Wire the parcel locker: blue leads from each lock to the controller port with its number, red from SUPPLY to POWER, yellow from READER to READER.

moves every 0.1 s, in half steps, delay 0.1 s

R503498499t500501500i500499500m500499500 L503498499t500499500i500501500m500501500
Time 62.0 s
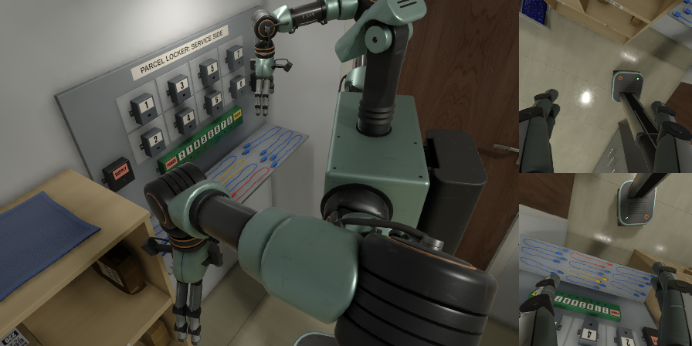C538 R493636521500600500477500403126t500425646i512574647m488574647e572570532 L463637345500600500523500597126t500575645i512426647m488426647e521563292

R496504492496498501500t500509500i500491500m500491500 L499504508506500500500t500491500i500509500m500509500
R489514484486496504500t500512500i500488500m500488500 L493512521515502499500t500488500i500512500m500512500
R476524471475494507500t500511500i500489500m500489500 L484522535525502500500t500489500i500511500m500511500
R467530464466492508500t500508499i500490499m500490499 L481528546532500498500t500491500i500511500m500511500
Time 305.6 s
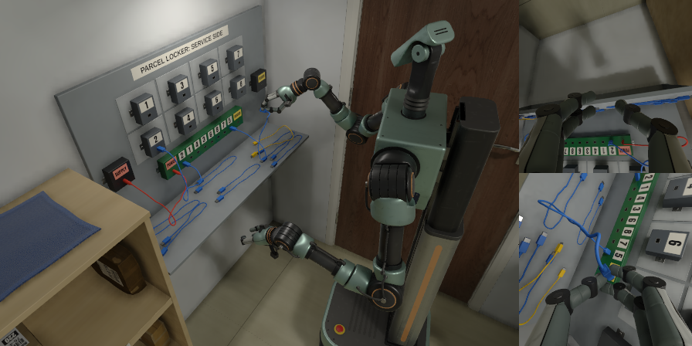C538 R492689603420559511440420491000t500493643i512513646m488499642e592712589 L472748478443559557423486438026t500522645i512478647m488479646e574729406

hold
hold
L502498501
hold
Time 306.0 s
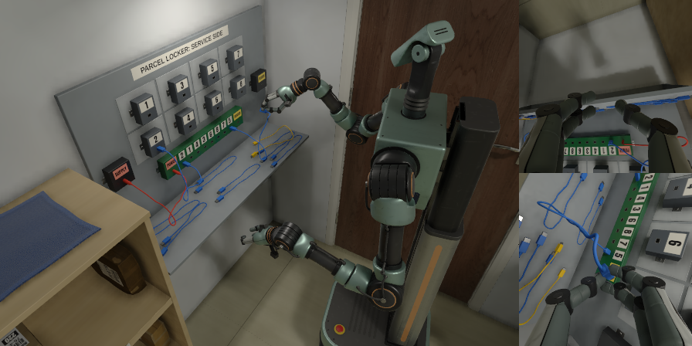C538 R492689603420559511440420491000t500492644i512512646m488499643e592712589 L472748478443559557423486438026t500522645i512478647m488479646e574729406

hold
hold
R503500499 L501502498
R503510499e500514500 L501512498e499516504
R503526499e500530500 L503526499e499532504
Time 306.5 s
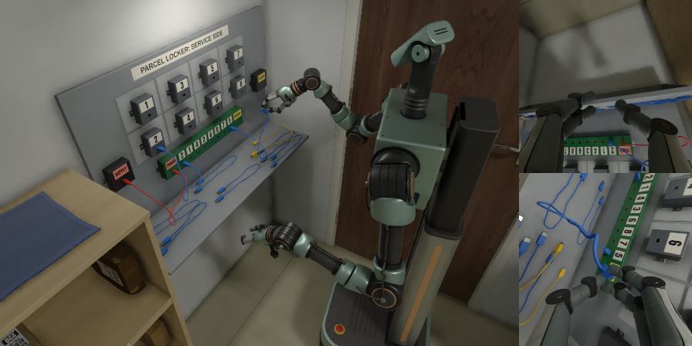C538 R492689603420559511440420491000t500492644i512512646m488499643e592712589 L472748478443559557423486438026t500522645i512478647m488479646e574729406

R501542498e500544500 L502540501e499544504
R501552498e505548497 L500552500e501546504
R503552499e505548497 L501552498e501546504
R503546499e503546499 L503546499e501546503
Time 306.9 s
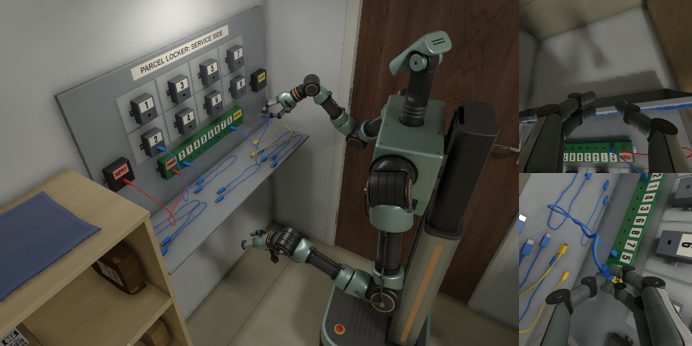C538 R492697603420559511440420491000t500492644i512512646m488499643e593720589 L472756478443559557423486438026t500522645i512478647m488479646e574736407

R503542499e500544500 L503542499e499546502
R501540498e498542499 L501540498e499544504
R501540498e498542499 L501540498e497544501
R501538498e497542501 L501540498e497544501
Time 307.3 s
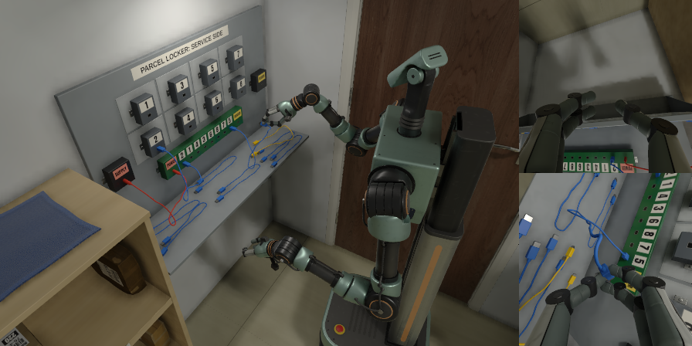C538 R492707603420559511440420491000t500492644i512512646m488499643e593729589 L472766478443559557423486437026t500522645i512478647m488479646e575745407

R503540499e499542502 L503540499e499544504
R503540499e499542502 L503540499e499544504
R502534501e497540501 L503534499e497544501
R503522499e492534504 L501524498e494540500
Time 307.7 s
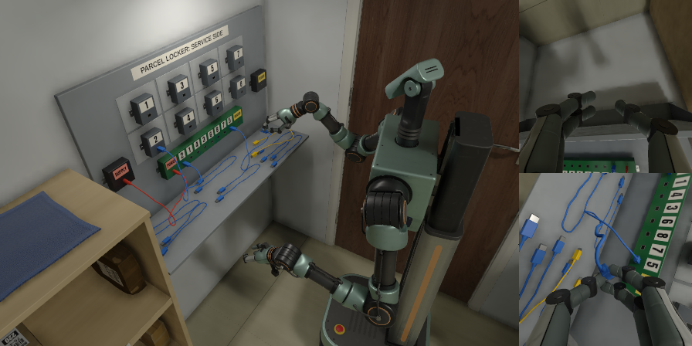C538 R492715603420559511440420491000t500492644i512512646m488499643e593738589 L472775478443559557423486437026t500522645i512478647m488479646e575754407

R501508498
L501500498500500500500
hold
hold
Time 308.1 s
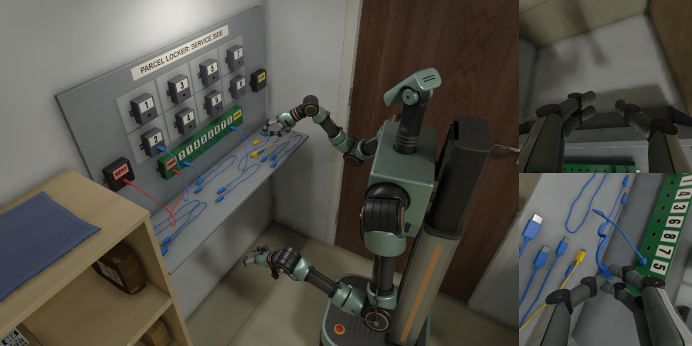C538 R492718603420559511440420491000t500492644i512512646m488499643e592742589 L472778478443559557423486437026t500522645i512478647m488479646e574759406

L502500501
R501494498497500501500
R499476491492500506500
R497454482485500514500
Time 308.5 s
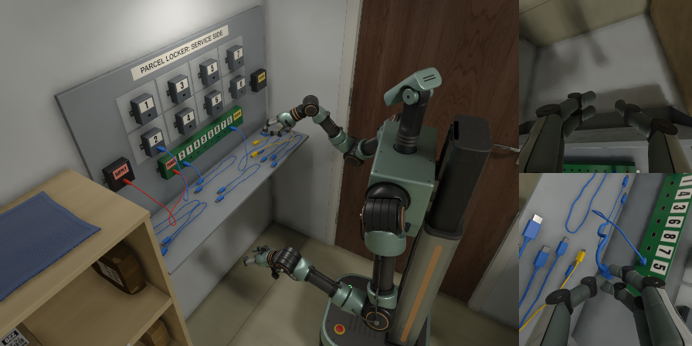C538 R492718602420559511440420491000t500492644i512512646m488499643e592742589 L472778478443559557423486437026t500522645i512478647m488479646e574759406

R495432471479498520500
R492418466475496524500
R490408461474496527500
R487410462476496530500
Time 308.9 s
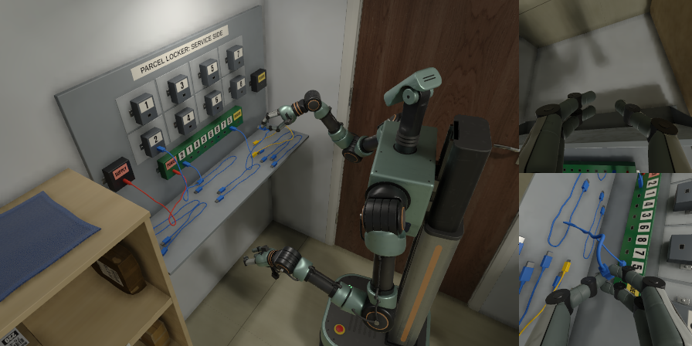C538 R490706597413549502451413502000t500492644i512512646m488499643e591738592 L472778478443559557423486437026t500522645i512478647m488479646e574759406

R485412462476494530500
R485412463477494531500
R483410463477494532500
R480410464475494532500
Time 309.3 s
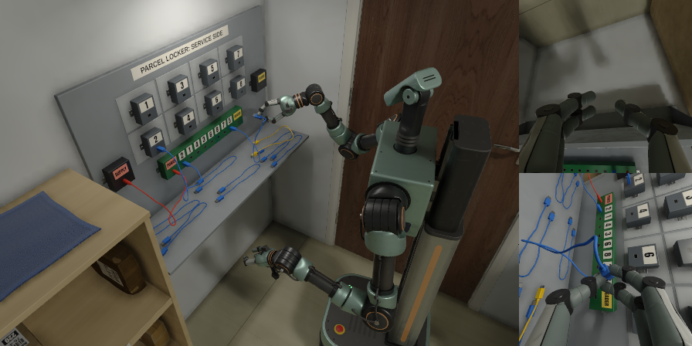C538 R487687590405530493469406516000t500492644i512512646m488499643e586736593 L472778478443559557423486437026t500522645i512478647m488479646e574759406

R476410465476494530500
R473410466476494528500
R468408469474494527500
R462408473474494527500
